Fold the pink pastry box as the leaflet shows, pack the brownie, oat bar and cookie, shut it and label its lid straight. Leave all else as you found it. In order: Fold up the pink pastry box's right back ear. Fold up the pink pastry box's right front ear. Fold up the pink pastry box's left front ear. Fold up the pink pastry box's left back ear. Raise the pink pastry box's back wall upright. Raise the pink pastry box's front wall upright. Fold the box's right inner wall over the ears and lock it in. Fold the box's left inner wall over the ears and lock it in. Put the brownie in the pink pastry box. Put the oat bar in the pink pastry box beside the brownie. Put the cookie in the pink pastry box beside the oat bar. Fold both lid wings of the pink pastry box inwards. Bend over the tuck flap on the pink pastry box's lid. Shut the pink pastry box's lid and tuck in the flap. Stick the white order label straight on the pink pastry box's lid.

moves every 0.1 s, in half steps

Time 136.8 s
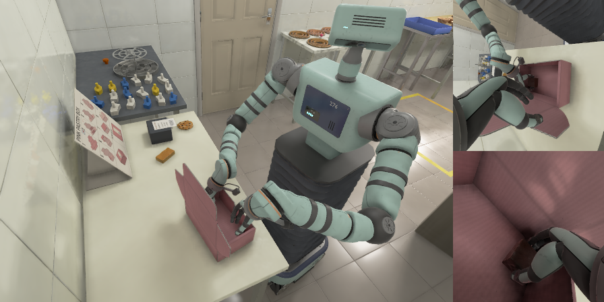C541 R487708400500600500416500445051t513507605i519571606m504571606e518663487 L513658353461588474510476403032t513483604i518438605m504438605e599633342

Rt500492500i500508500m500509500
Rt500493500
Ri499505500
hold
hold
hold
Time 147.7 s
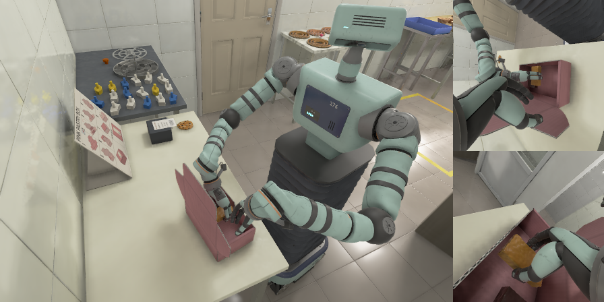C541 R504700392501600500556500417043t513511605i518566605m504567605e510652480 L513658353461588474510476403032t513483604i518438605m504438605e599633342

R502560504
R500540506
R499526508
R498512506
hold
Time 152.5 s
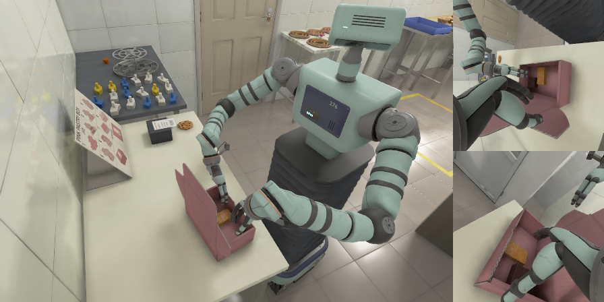C541 R499686410499600499532500405081t513479598i518602595m503604595e505651500 L513658354461588474510476403032t513483604i518438605m504438605e599633342

R479500582500536500500t500499499i500497503m500497504
R479500582500536500500t500499500i500499502m500497503
R479500582500536500500t500502502i500499502m500497502
R479500582500536500500t500505502i500496502m500497501
R479500582500536500500t500515505i500488504m500492502
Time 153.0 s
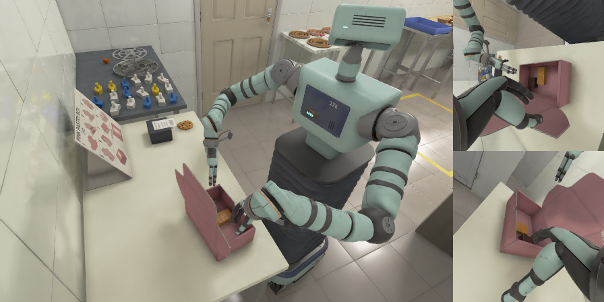C541 R493686433498600499498499400081t513481599i518597600m503598600e509651525 L513658353461588474510476403032t513483604i518438605m504438605e599633342

R479498582500536500500t500501500i500500499m500500501e529494574
R479498580500536500500m500502500
R479500580500536502500i500506498
R479500582500536502500
R479500582500536500500
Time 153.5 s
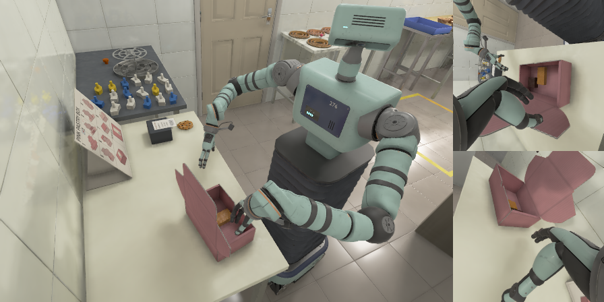C541 R486687455498600499463498407081t513481598i518599599m503599600e518647545 L513658354461588474510476403032t513483604i518438605m504438605e599633342

R479500582500536500500t500499500
R481500581500536502500e544486551
R479498580500536502500e543488545
R479500580500536500500e541486541
R479500582502536500500e543486539
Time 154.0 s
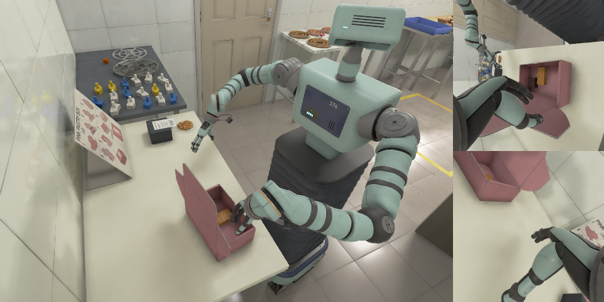C541 R480687478497600499434497425081t513480598i518599599m503599600e530642560 L513658354461588474510476403032t513483604i518438605m504438605e599633342

R479500582502536502500e542486533
R481500579500536502500e542490529
R481500581500538502500
R479500582500538500500
R479498582500536500500
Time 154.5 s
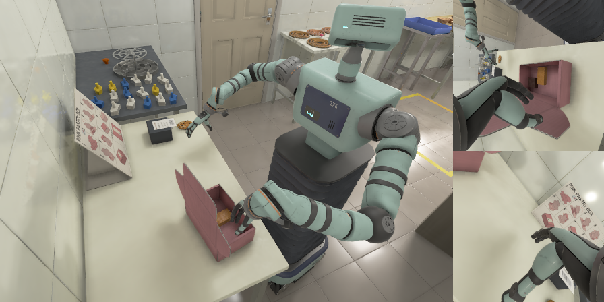C541 R474688501497600499412497453081t513480598i518599599m503599600e542639569 L513658354461588474510476403032t513483604i518438605m504438605e599633342

R479498580500536502500
R479500580502538502500
R479502580502538500500
R477504578500536500500
R473508572500536502500
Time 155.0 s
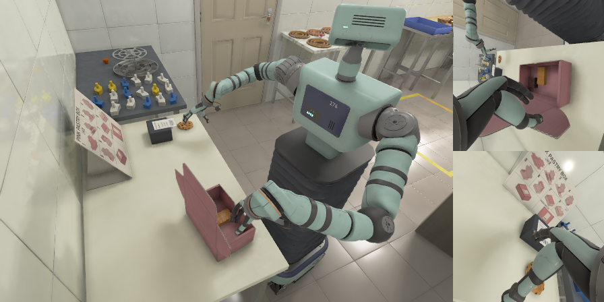C541 R467689523496600500401496486081t513480598i518599599m503599600e550638572 L513658354461588474510476403032t513483604i518438605m504438605e599633342

R468516566500536502500
R462520561500536502500
R460524557500538500500
R458524555500538500500
R457524553502536502500
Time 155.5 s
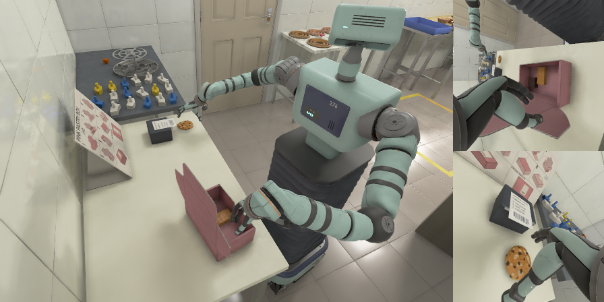C541 R456695540496600501402496521081t513480598i518599599m503599600e548645568 L513658354461588474510476403032t513483604i518438605m504438605e598633342

R457526553502536502500
R469520540500528500500
R487508517500514500500
hold
hold
